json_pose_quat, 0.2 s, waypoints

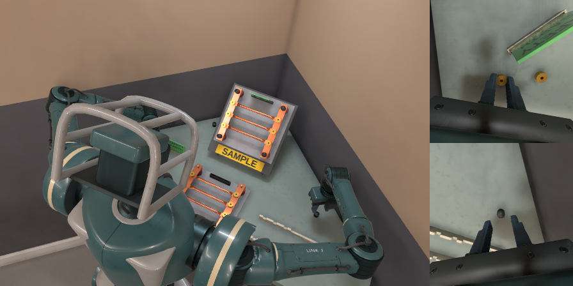R 488 -383 60, 1 0 -100, 59 -81 0, 36. L 451 298 19, 1 0 -100, -74 -67 -1, 19. Base. Camera -228 -315 1178, 56 28 -78, 47 -88 2
{"right": {"position": [0.488, -0.383, 0.060], "rotation": [0.000, 0.951, 0.308, 0.006], "gripper": 0.036}, "left": {"position": [0.451, 0.298, 0.019], "rotation": [0.002, -0.915, 0.405, -0.004], "gripper": 0.019}, "base": [0.000, 0.000, 0.000]}

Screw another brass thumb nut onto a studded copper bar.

{"right": {"position": [0.488, -0.383, 0.059]}, "left": {"position": [0.436, 0.267, 0.054], "rotation": [0.003, -0.953, 0.304, -0.004], "gripper": 0.000}}
